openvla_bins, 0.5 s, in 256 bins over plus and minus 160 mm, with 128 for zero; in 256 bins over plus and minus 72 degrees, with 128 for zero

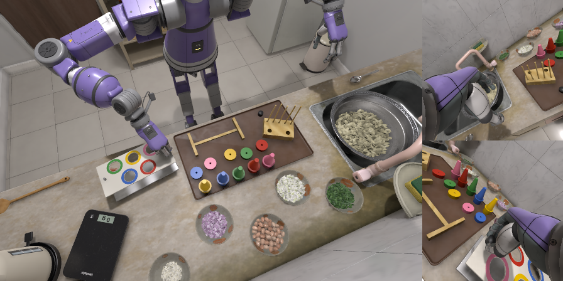R -179 30 819, 3 46 89, 65 66 -37, 13, tips 16 33 124, 24 60 125, 7 61 124, -10 43 55. L 414 -331 808, 2 44 90, -40 -82 40, 60, tips 15 -9 124, 24 -85 126, 6 -85 125, -10 -40 66. Base. Camera 855, -2 -44 -90

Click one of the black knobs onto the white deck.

129 122 112 128 128 128 4 125 104 137 131 141 133 129 140 133 128 128 128 128 128 128 128 128 128 161 128 128 128 128 128 128 128 128 128 128 128 128 128 128 128
